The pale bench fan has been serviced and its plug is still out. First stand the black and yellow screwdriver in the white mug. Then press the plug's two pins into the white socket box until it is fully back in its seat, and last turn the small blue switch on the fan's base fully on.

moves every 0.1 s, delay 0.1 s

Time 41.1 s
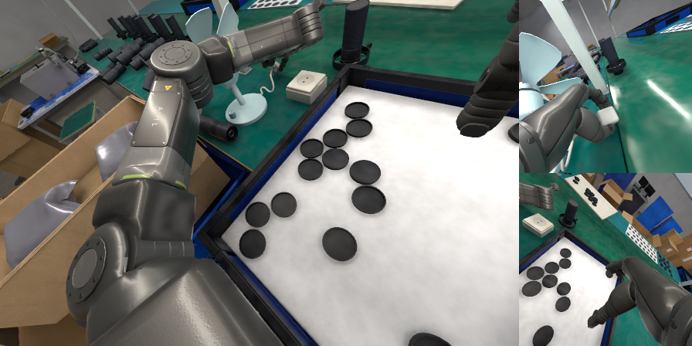C555 R537524282500600500566500575096t515488623i521606624m504606625r487607622l472604602e585499226 L493582413494591541576531443031t514476624i525430625m509429625r490459557l478459552e449534336

L508491485498511478500
L509497485498511477500r500499499e463497495
L510500485498511476500
L509501485498510477500
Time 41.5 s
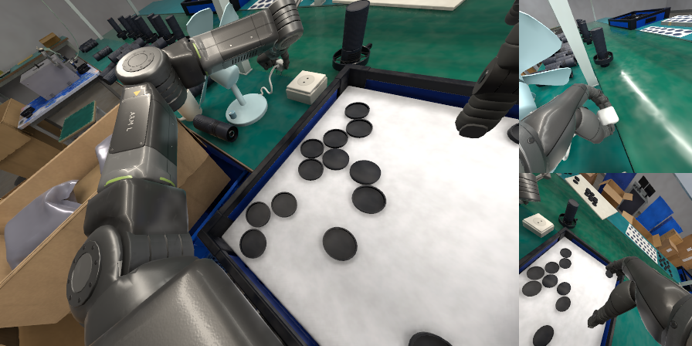C555 R537524282500600500566500575096t515488623i521606624m504606625r487607622l472604602e586499226 L497580409525589538573508432031t513475624i525430625m509429625r490458556l478458551e437533334

L508502486499510479500
L507505489499509482500t509453476r500499499e477506494
L503509493499506487500e484503495
L501508497499504492500
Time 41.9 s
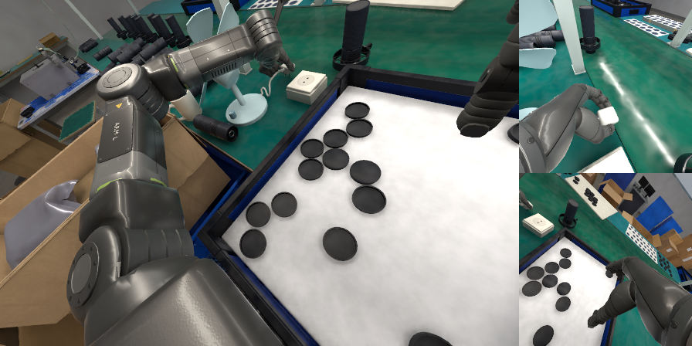C555 R537524282500600500566500575096t515488623i521606624m504606625r487607622l472604602e586499226 L502582404553579531563488423031t513475624i525430625m509429625r490457556l478458551e424535331

hold
L499500499t508452476i495529490m496527489
hold
hold
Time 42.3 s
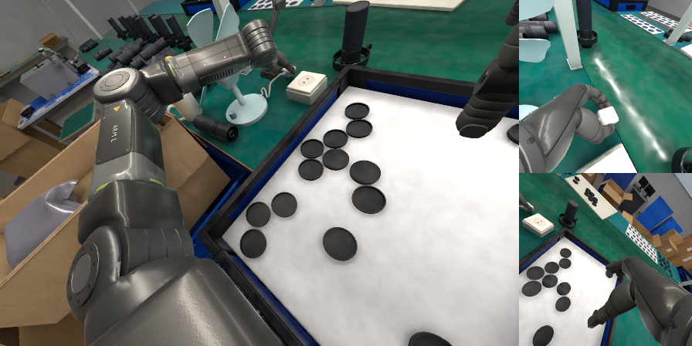C555 R537524283500600500566500575096t515488623i521606624m504606625r487607622l472604602e586499226 L502584404557577529561485422031t514475624i524430626m507430626r490457556l478458551e421536331

Lt507451475i497531488m498528487
Lt507452477i497529490m499527488
Lt505462486i495522493m499520492r500501502l500501501
L500499499t503486497i494506498m498505498r500502506l500501503
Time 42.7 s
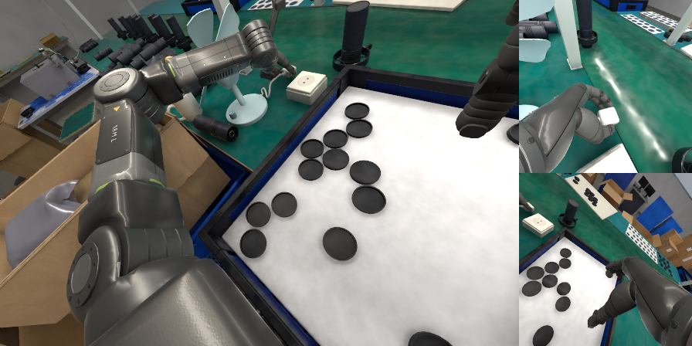C555 R537524283500600500566500575096t515488623i521606624m504606625r487607622l472604602e586499226 L502584404557577529561485422030t513476624i528432626m510430626r490457556l478458551e421536331

Lt502505500i499494499m498495499r500502509l501502507
Lt502507500i499492499m500493499l501501505
L501498499498500504500t501508500i498493499m500494499r500501506
L502497500496499508500i498496500r500500504l500500503
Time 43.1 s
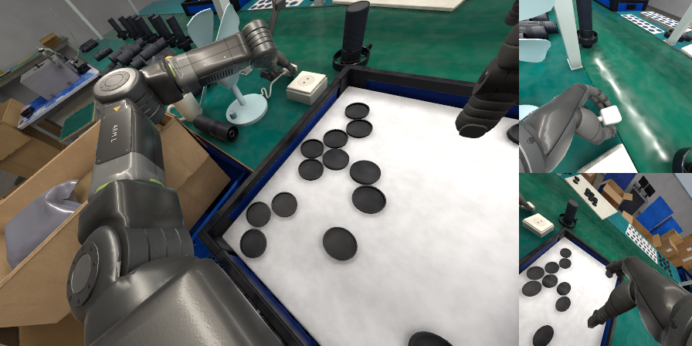C555 R537524283500600500566500575096t515488623i521606624m504606625r487607622l472604602e586499226 L502584404557577529561485422042t515481624i525425625m507424625r490460564l479460557e422536331

L503496501493499514500t500501500i499500500m500499500r500500504l500500502
L503497501490498519500
L504496501488498521500l500501501
L504496501488498522500
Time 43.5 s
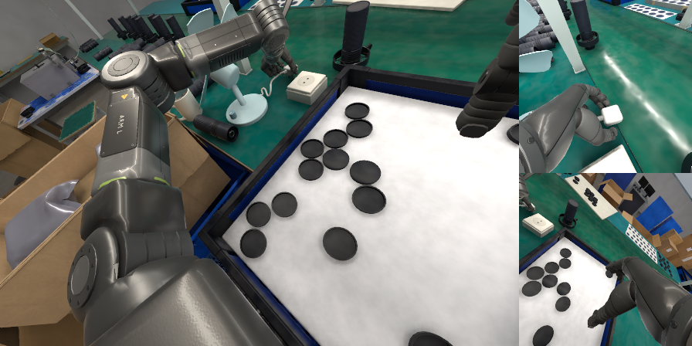C555 R537524283500600500566500575096t515488623i521606624m504606625r487607622l472604602e586499226 L502584404535592518566490425046t515484624i524423625m506422625r490460568l479461559e435531334

L504496501488499522500r499500500
L504496501489499520500r500500498
L503497501492499515500
L502498500495499510500
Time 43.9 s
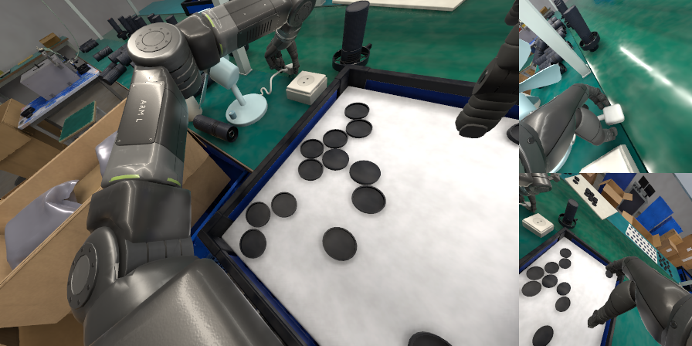C555 R537524283500600500566500575096t515488623i521606624m504606625r487607622l472604602e585499226 L503584405511599504568496427046t515484624i524423625m507422625r490460567l478461560e450528335

L500498499497499506500
L500498499
L500498499500500501500
hold
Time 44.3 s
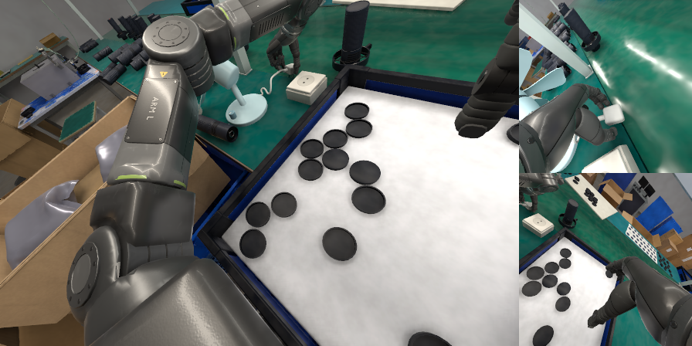C555 R537524282500600500566500575096t515488623i521606624m504606625r487607622l472604602e585499226 L503584405503600500569498428046t515484624i524423625m507422625r490460566l478461560e457528335

hold
L501498500500503501500
L503499502499507502500
L505499504498510504500
L506499504497512504500
